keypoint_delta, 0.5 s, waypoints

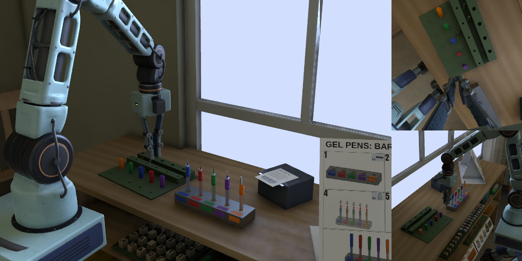R -129 506 1215, 0 100 0, 79 0 61, 10. Camera 644, 0 34 94, 100 1 0

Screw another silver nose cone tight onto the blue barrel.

R550465477526499497474500500
